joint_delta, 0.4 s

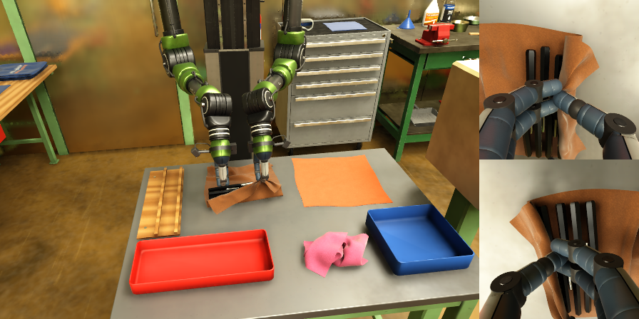R joints -27 6 84 -15 -53 -156, 523 -21 916, 0 0 -100, -99 -15 0, 0, tips 0 0 143, 12 0 146, -12 1 146. L joints -21 -1 92 -22 -57 -144, 504 100 916, 0 0 -100, 99 15 0, 0, tips 0 2 141, 12 -6 144, -12 -7 145. Torso joints 806. Base. Camera 1395 76 1560, -84 -4 -54, -3 100 -4

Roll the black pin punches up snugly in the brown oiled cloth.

R491476504490516517501t500495502i500504501m500503501 L486477500486515525500t500485492i500514493m500515493 B500500500
